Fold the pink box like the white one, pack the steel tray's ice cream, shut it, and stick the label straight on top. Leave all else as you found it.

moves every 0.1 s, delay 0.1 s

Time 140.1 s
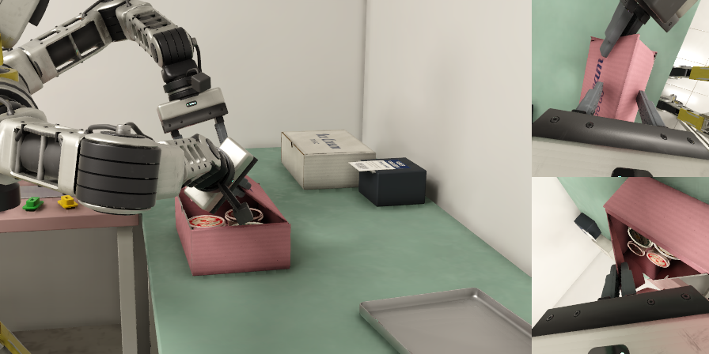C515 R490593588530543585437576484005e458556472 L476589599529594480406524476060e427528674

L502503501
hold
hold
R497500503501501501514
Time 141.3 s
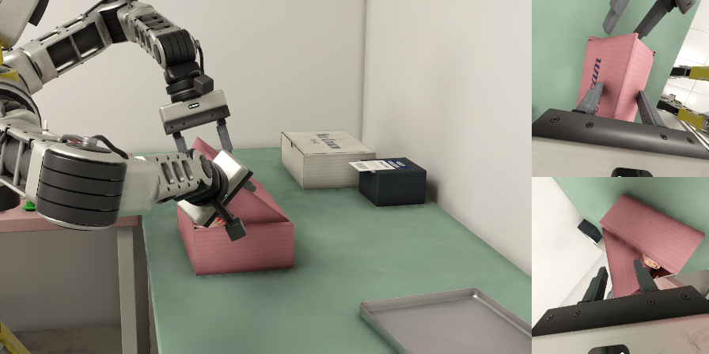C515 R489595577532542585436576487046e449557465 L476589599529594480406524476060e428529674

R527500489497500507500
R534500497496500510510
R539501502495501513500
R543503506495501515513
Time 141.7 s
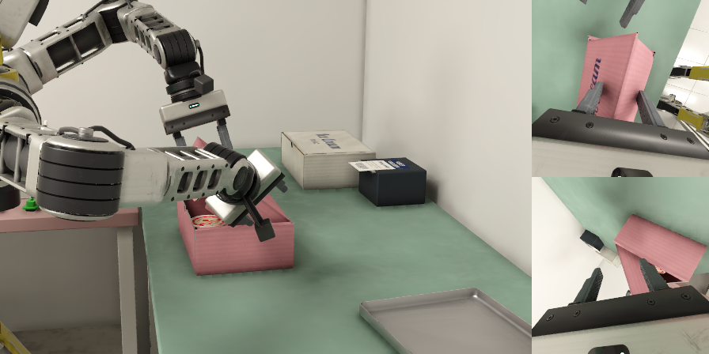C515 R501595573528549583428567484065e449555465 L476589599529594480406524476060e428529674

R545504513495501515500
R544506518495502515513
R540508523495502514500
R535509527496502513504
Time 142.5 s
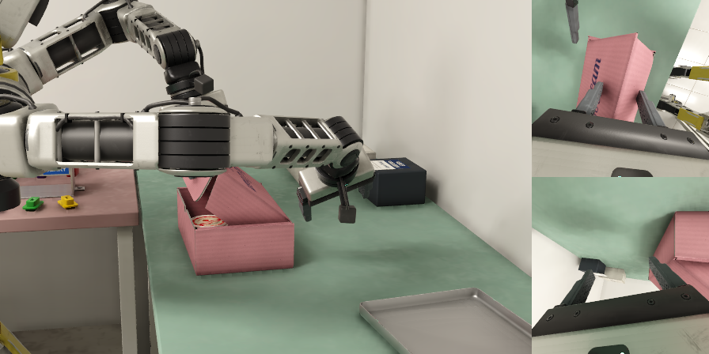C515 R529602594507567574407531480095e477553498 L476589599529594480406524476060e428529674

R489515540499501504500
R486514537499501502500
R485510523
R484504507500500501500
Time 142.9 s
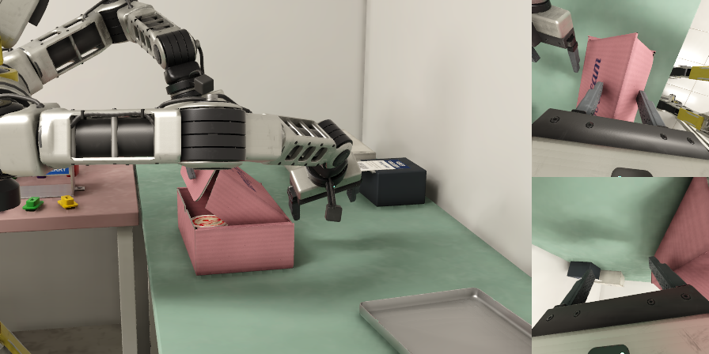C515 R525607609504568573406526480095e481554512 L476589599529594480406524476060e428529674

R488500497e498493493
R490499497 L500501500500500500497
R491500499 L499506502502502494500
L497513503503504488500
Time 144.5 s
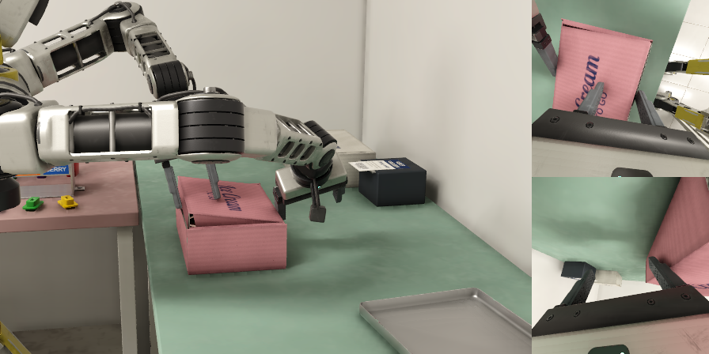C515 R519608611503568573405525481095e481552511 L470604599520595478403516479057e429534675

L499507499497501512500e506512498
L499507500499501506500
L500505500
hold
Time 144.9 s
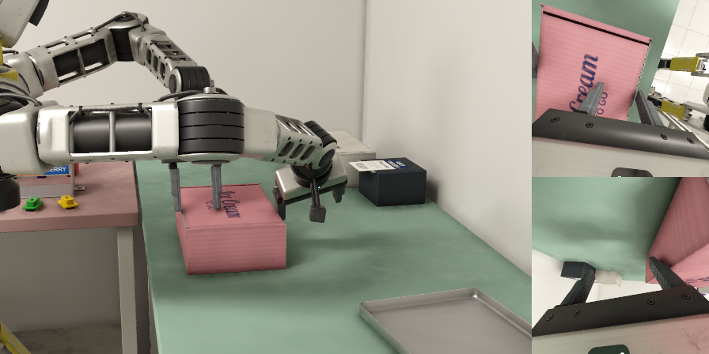C515 R519608611503568573405525480095e481552511 L470606599505597475402500480057e432539675

hold
R505492491497500500500 L499482502
R510484483494501500500 L499465505501499499500
R511479479493502500500 L505465512503498496500
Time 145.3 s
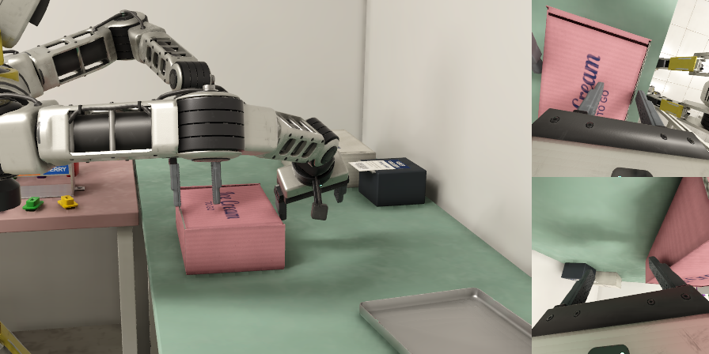C515 R520606608503571571405524480095e481551511 L470602600506597475402500480057e431538675

R508483479493501501494 L514476521505498493496
R507485480492501501500 L524487530507498491500e490488506
R506486480491502501489 L531494537509497490497e491491506
R504488481490502501500 L534498541510496489500e492495506
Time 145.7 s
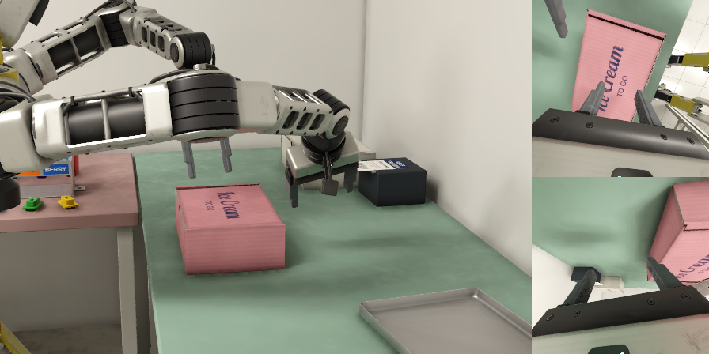C515 R524599599504578562405521479079e479544508 L477592610517597484404513477050e427532677

R503490481490501501490 L535501542510496488496e493498506
R501492481490501501500 L536500542510496487500e494499506
R499492481490502501489 L536500542510496487497e495499505
R495494483489502502500 L536500543510496487500
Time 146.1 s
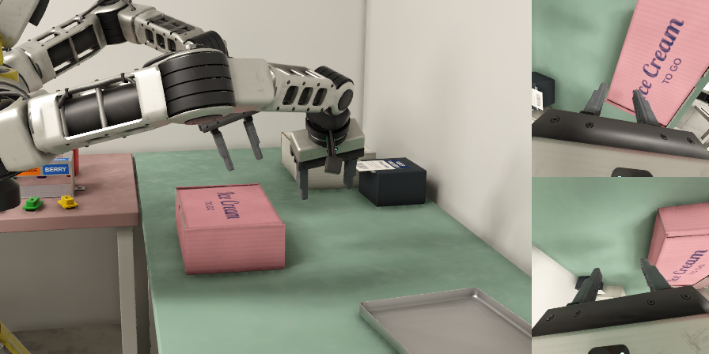C515 R525594591504587550404517479058e477538508 L492592628535594499409533475043e424531680

R492495485489502502491 L535500543510496487497
R489495487489502501500 L535500542510496488500
R486495489489502501491 L535499542510496488497e501504501
R483496491489501501500 L535499542510496487500e502504500
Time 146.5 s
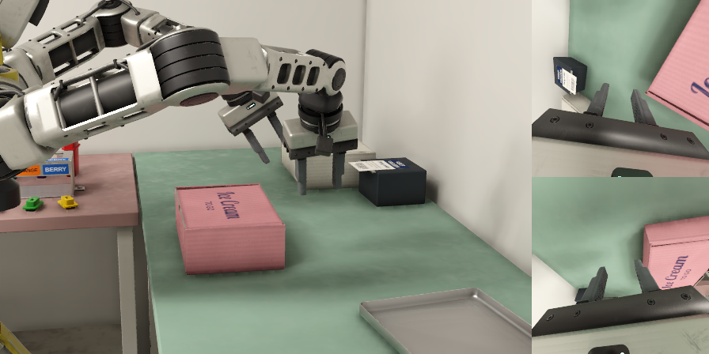C515 R521592584504594535403511480040e475532508 L507592647551585515418553476037e423532682

R480497493489501502492e494483506 L535499542510496487497e504506499
R477497495489502502500e493482507 L535499542510496487500e506508498
R474497497490502502491 L534499541510496487497
R473498497490501502500e496490505 L533502538509496488500
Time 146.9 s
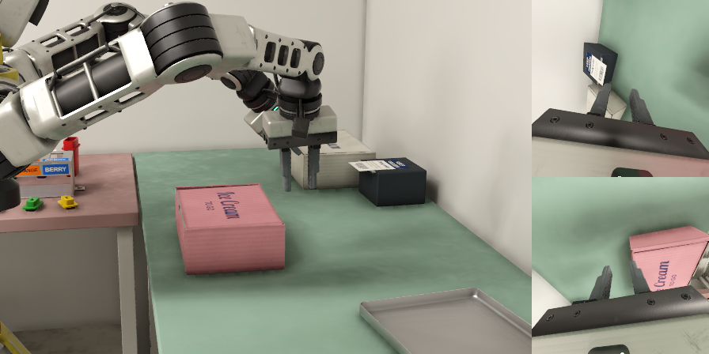C515 R512590581502598519402506481023e473525511 L522592666564570531431570481031e425535681

R474498496489501501491e498494505 L531508534508497490500
R474497497489502501500 L527517527506498492500
R475497497490502501500 L522523519504498494500
R484498498494501501500 L513517510502499496500
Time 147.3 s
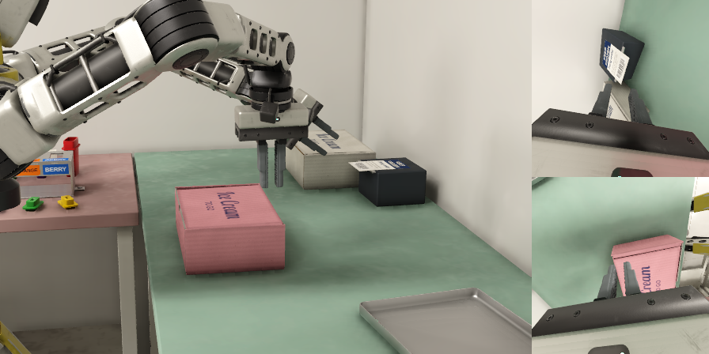C515 R500589580501600504402501483013e471521513 L535597680571558541442581487031e429542679

hold
L500501499500500500500
hold
hold
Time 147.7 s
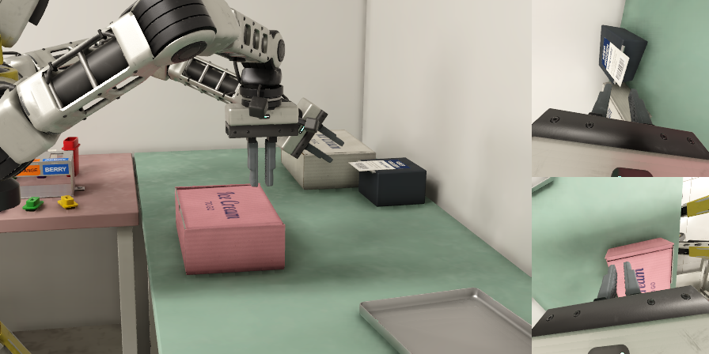C515 R497589579500600500401500483013e470519514 L537599681572556542444582488031e431546678

hold
L500500499
hold
R500500501 L501500498
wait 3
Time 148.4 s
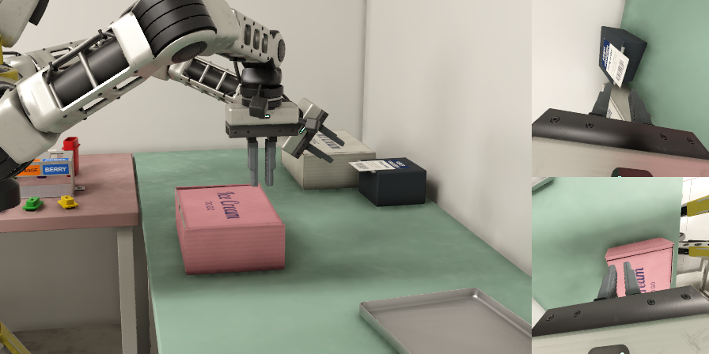C515 R497589580500600500401500483013e470519515 L537599681572556542444582488031e432546677

L508509503
L518517506
L522521507
L522518506
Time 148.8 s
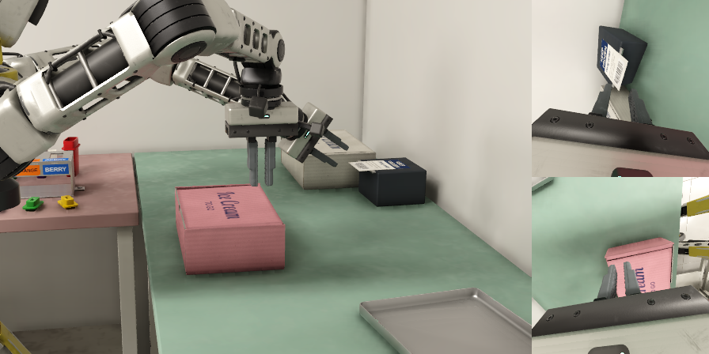C515 R497589580500600500401500483013e470519515 L541603682572556542444582488031e434550674

L523511506
L523502505
L514492503
L503486501500500500482
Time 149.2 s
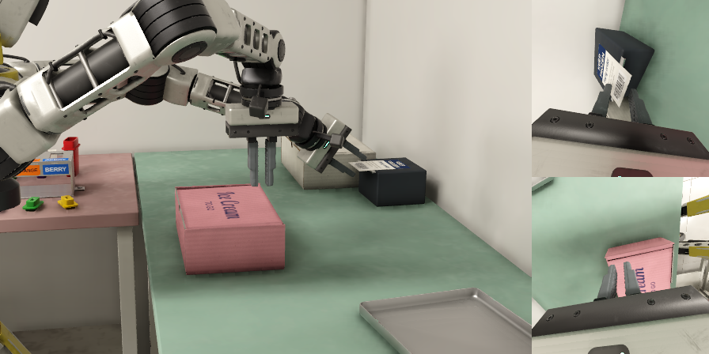C515 R497589580500600500401500483013e470519515 L551608685572556542444582487031e441560664

L498488501
L497496500
hold
hold
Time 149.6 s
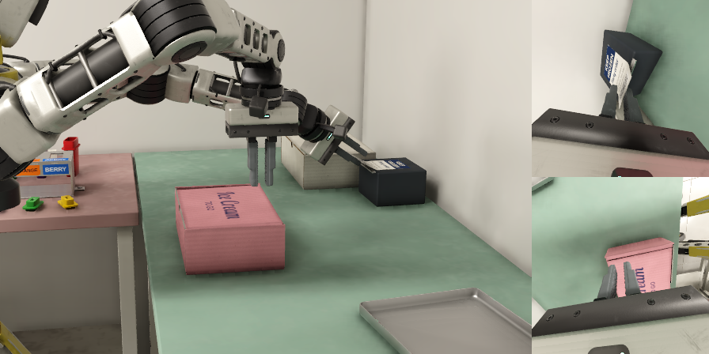C515 R497589580500600500401500483013e470519515 L551604685572556542444582487013e441558664

hold
L500500500500500499487
hold
L500500500500500500500
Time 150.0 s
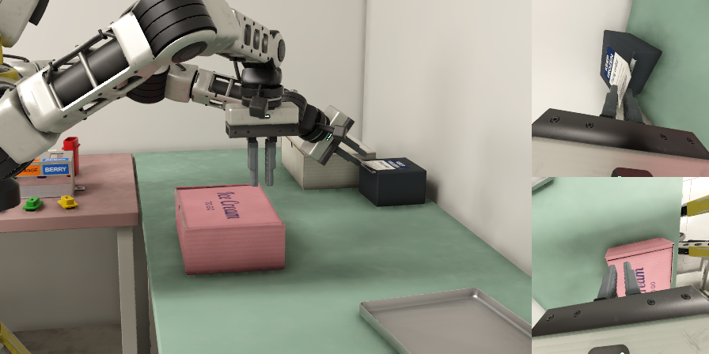C515 R497589580500600500401500483013e470519515 L551604685572556542444582488000e441558664

hold
L501494500
L501482500
L500471500e498483503
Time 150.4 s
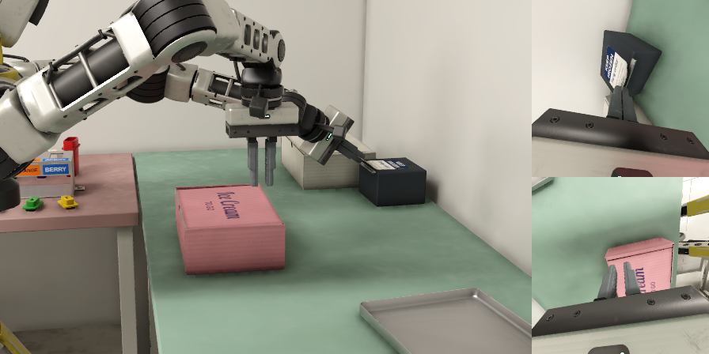C515 R497589580500600500401500483013e470519515 L551603685572556542444582488000e441557664

L498466500e496478504
L493467496
L486470490
L479476483
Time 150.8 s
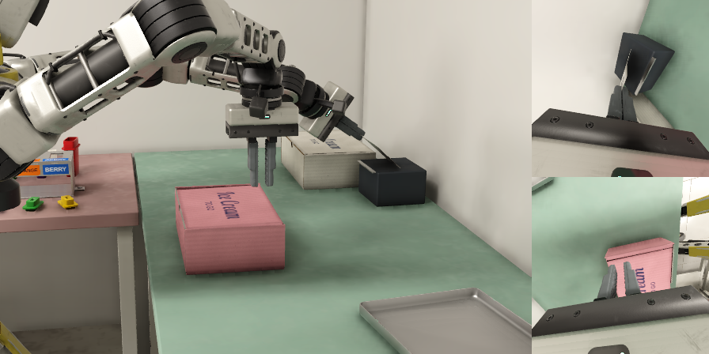C515 R497589580500600500401500483013e470519515 L550590684572556542444582488000e439549667

L472485475500501500500
L468494468e483476514
L466499465e485479510
L465501464e488483507
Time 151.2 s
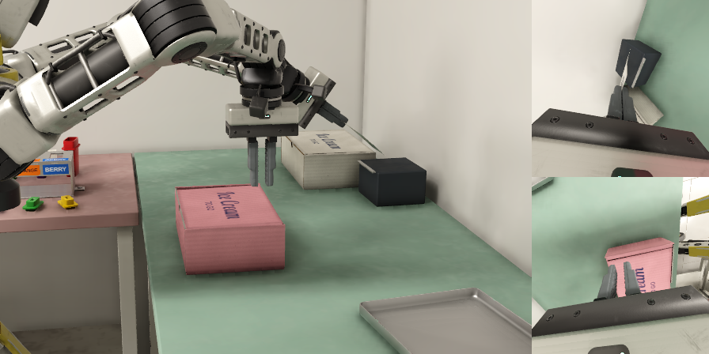C515 R497589580500600500401500483013e470519515 L538582674573555541444582488000e431537674

L465501463500501501500e490486505
L465501463e493488502
L465501463500501500500e495489499
L465501463e497489496
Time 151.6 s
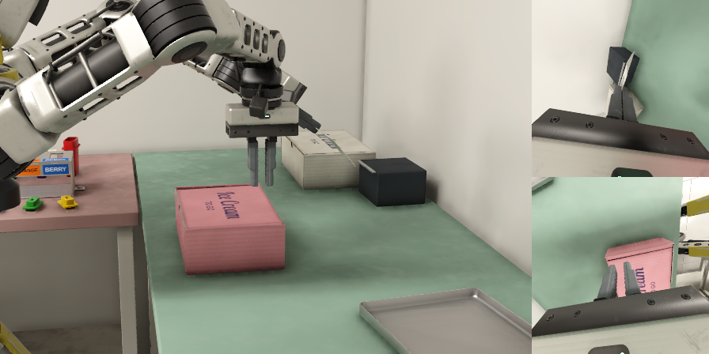C515 R497589580500600500401500483013e470519515 L523582658573555540444582489000e427531676

L465501462e499490494
L465501462500501501500e502490490
L465502462e503490488
L465501463e505491485
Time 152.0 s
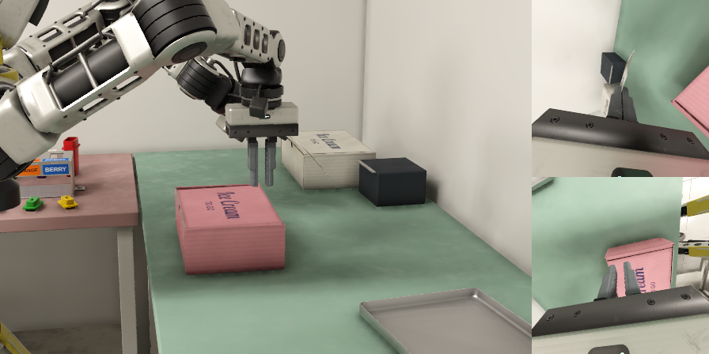C515 R497589580500600500401500483013e470519515 L508582642574555539444582490000e426526674

L465501463e507492482
R500500500 L465500463500501500500e508492480
L465500463e509492477
L465501463e510493473
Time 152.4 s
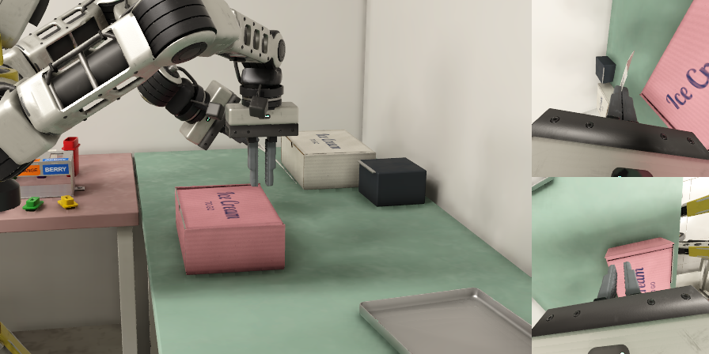C515 R497589580500600500401500483013e470519515 L493582626574555539444582490000e429523666

L465501463500501501500e510494470
L473500472
L487500487
L497501497
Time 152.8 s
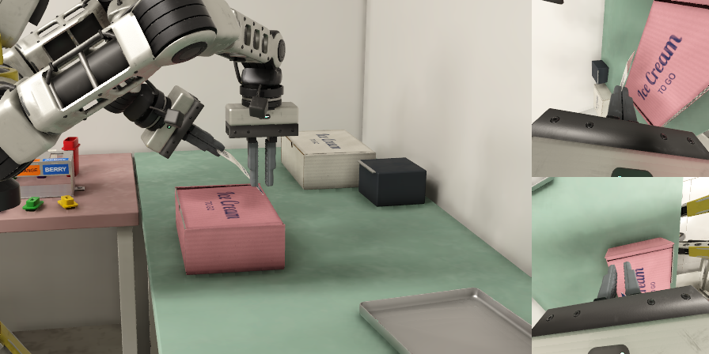C515 R497589580500600500401500483013e470519515 L478582611574555538443582491000e433520655

hold
hold
L501500500
L501502500
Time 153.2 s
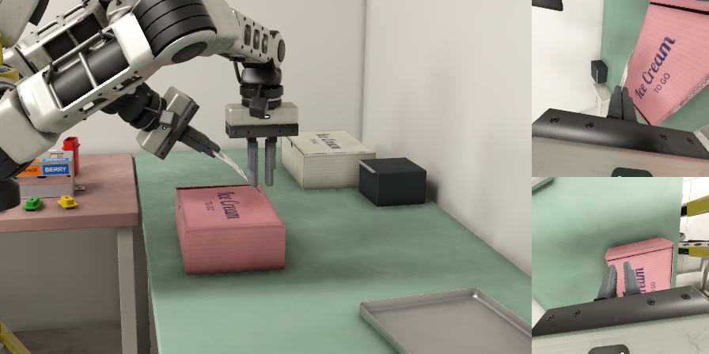C515 R497589580500600500401500483013e470519515 L478583610574556538443582491000e433520654

L501512500
R499501504 L500522500
R495505521 L496524499
R490508540 L491521499
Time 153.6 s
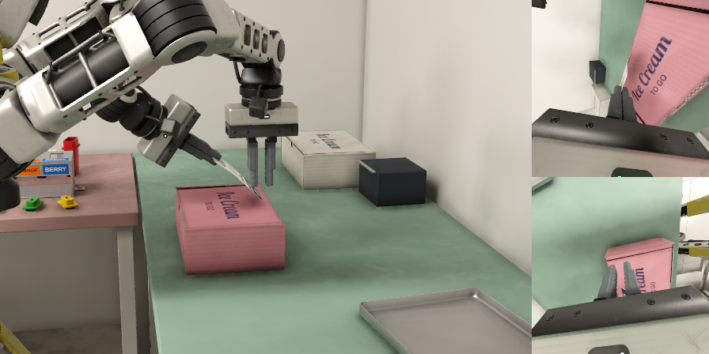C515 R497589580500600500401500483013e470519515 L478587610574556538443582491000e435523653

R487510550499501500500 L488521499
R487511551e502504548 L488522498
R488514546e500506543 L491520499
R489518538501500500500e500510536 L493516499
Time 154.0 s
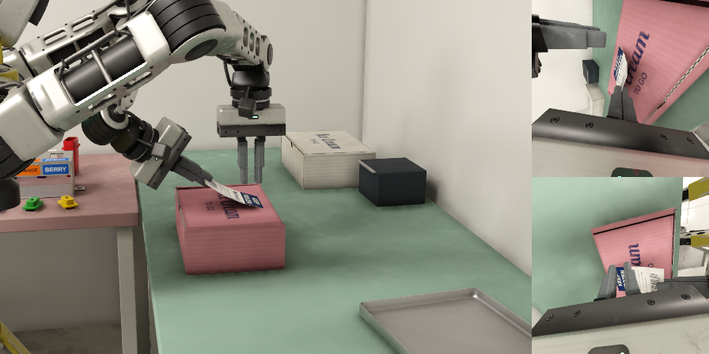C515 R492593600500600499401500484013e472520533 L473597610574555538443582491000e439528650

R493523525 L496511499
R496526512 L498506499
R498524504
R499519501 L500501500500500500513
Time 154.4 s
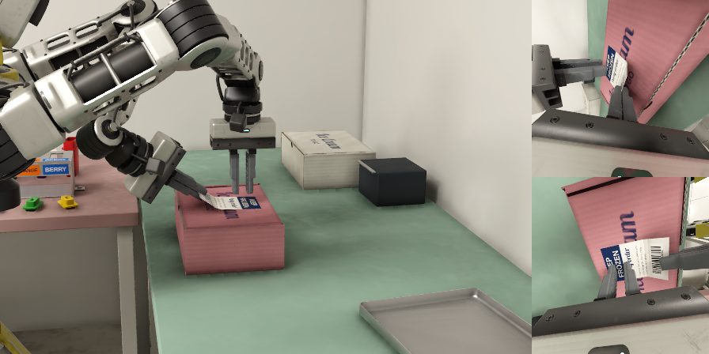C515 R489603611500600500401500484013e473525545 L472602609574555538443582491000e441531647

R500510500
hold
hold
L498500500
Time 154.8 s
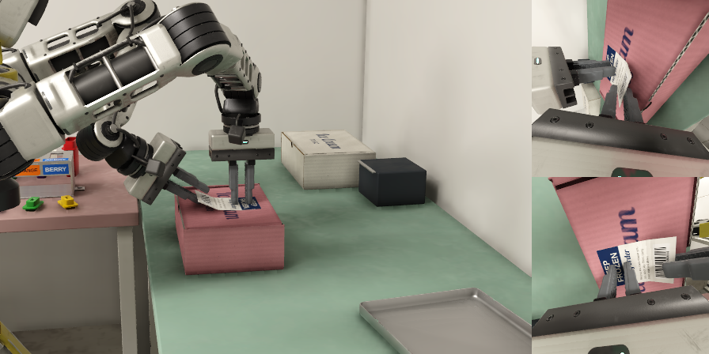C515 R489607612500600500401500484014e474527545 L472602609574555538443582491013e441531647

L491499499
R499505499 L484498497e500496492
R495499499 L478496497e498489486
R488493498 L476495497e496485483
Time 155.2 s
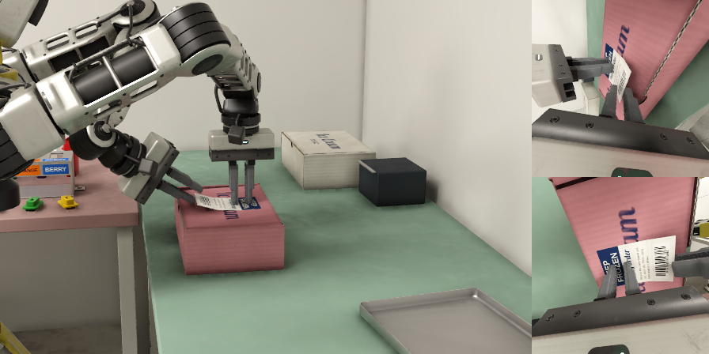C515 R489607612501600500401501484013e473527545 L468602609574555538443582491013e441531646

R471492495 L481495497e495486485
R459496493 L488496498e496489489
R470505495 L494498499e498494494
R489512498
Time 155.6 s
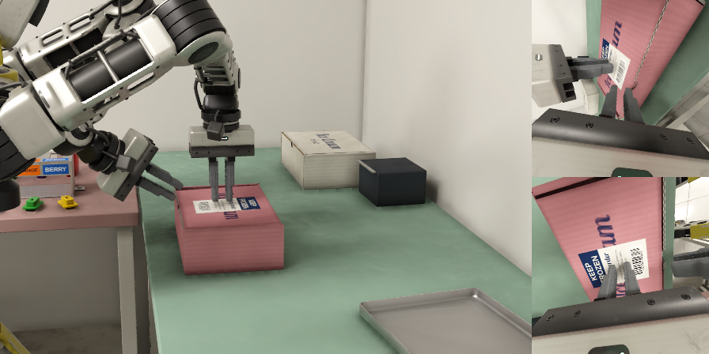C515 R477605610500600500401500484013e471522543 L460600607574555538443582491013e439525640

R498511499
R500504500
hold
hold
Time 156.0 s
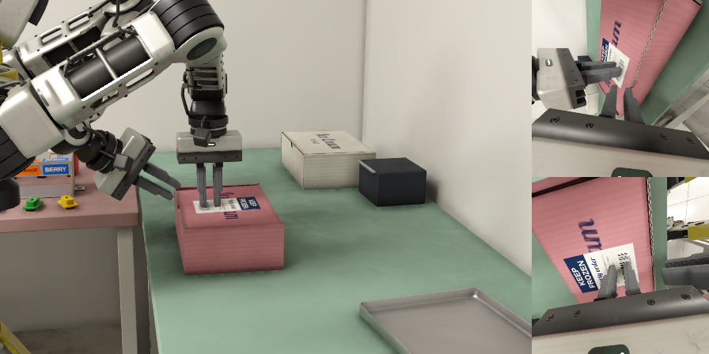C515 R475607609501600500401501484013e471522544 L459600607574555538443582491013e439524639

hold
hold
L501500501
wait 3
R500487497505500502500 L500497515499500503500
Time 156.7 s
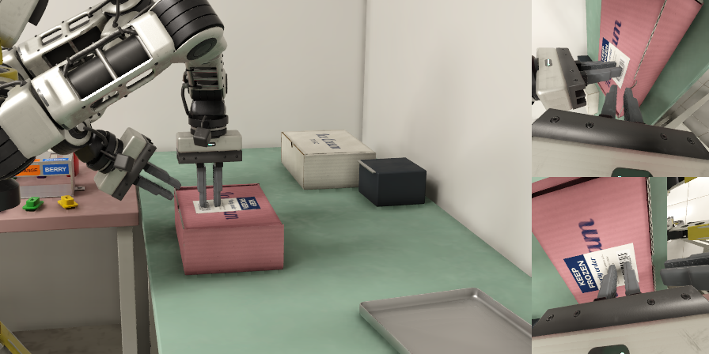C515 R475607609501600500401501484013e471522544 L459600608574555538443582491013e439525640

R501472493510500502511 L501493529499500507510
R503467487513500502500 L501491534498500509500
R505475479514500503516e499495448 L502492534498500510520
R509483471515500503500 L503492534499500511500
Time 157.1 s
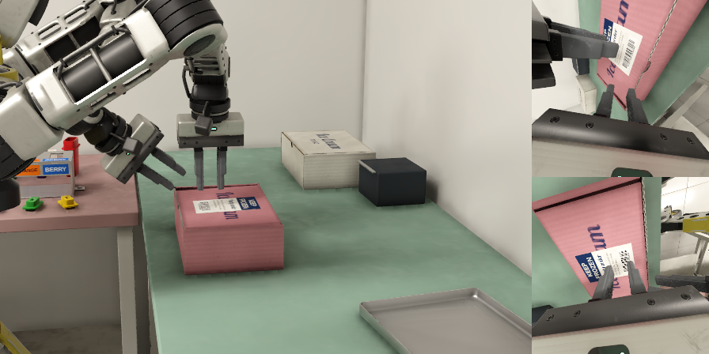C515 R475597605498599515401500484037e471519532 L460597619568564536435575489034e434521654

R510488466515500503514 L503492533499500512511
R510490464516500503500 L503492532498500513500
R510491464516500502514 L503492533498500513512
R511492463516500502500 L503491533498500512500
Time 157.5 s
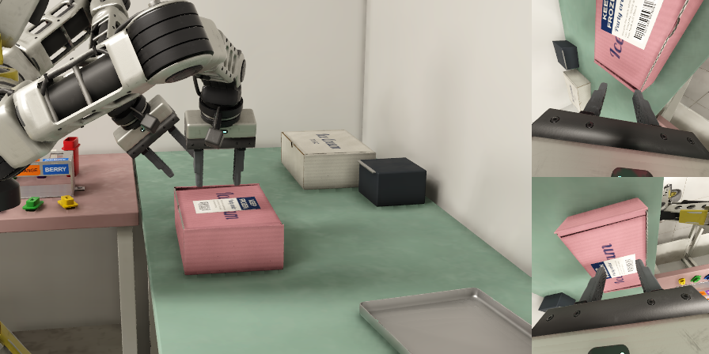C515 R480591590494592538401500484065e470523504 L461594634555576534422562487057e420519676

R511492462516500503514 L502492533498500512512
R511492462516500503500 L502492533499500513500e472504521
R510492465515500503500 L502492531499500512500e477503515
R506495478509500502500 L502494519499500507500
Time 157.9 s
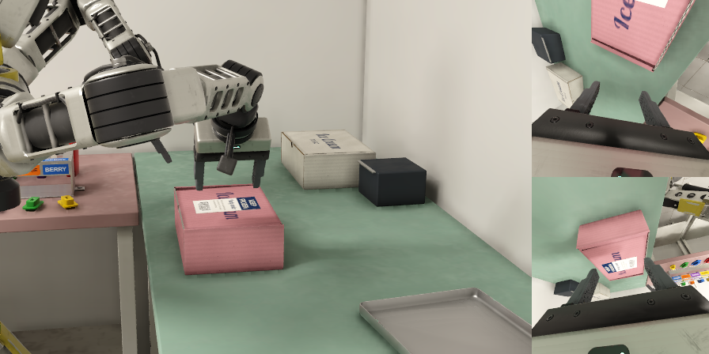C515 R484587574491580559401500484080e461538478 L462590648540586532412546486070e405521689

hold
R501500500
hold
hold
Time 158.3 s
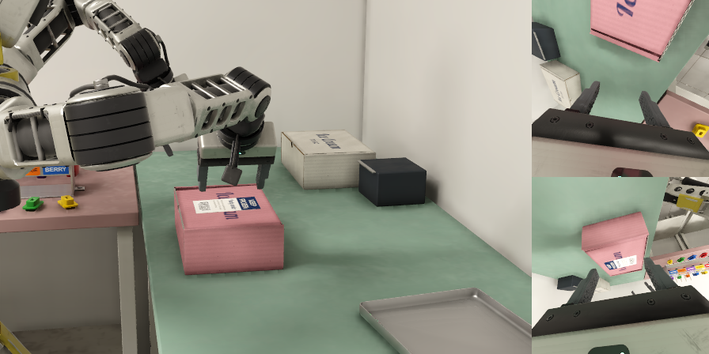C515 R485587570490577563401500484080e456543472 L462589651536588531411542485070e402522691

hold
hold
hold
hold
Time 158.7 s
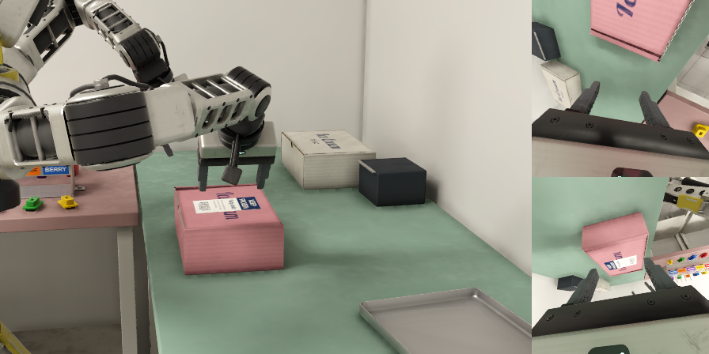C515 R485587570490577563401500484080e456543472 L462589651536588531411542485070e402522691

hold
hold
hold
hold
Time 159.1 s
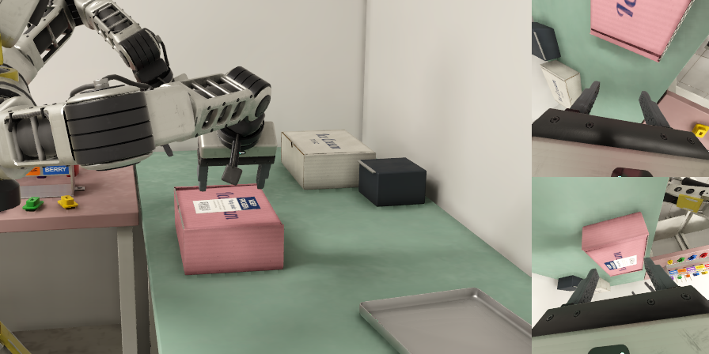C515 R485587570490577563401500484080e456543472 L462589651536588531411542486070e402522691

done
